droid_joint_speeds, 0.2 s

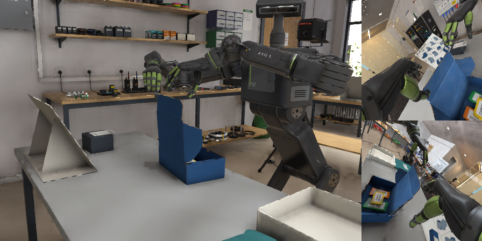R joints 64 48 -47 95 104 -60 -34, 532 -135 1064, 16 37 -91, 35 85 40, 96, tips 15 -10 124, 21 103 125, 4 103 126, -13 103 122, -27 99 105. L joints 84 51 -70 109 70 -51 26, 546 107 1096, 28 -24 -93, -74 56 -37, 61, tips 15 -15 124, 21 -103 125, 4 -80 125, -12 -80 122, -27 -82 111. Torso joints 418. Base. Camera 1013 1016 1202, -45 -87 -20, -89 46 1

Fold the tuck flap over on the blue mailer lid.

[0.00, 0.00, 0.00, 0.00, 0.00, 0.00, 0.00, 0.00, 0.000, 0.000, 0.000, 0.000, 0.000, 0.000, 0.000, 0.000, 0.000, 0.000, 0.000, 0.000, 0.000, 0.000, 0.000, 0.08, -0.27, -0.06, 0.17, -0.88, -0.58, 1.15, 0.41, 0.000, -0.012, 0.000, 0.000, 0.000, 0.000, 0.000, 0.013, 0.000, 0.000, 0.016, 0.000, -0.001, -0.023, -0.001, 0.000, 0.000, 0.000, 0.00]
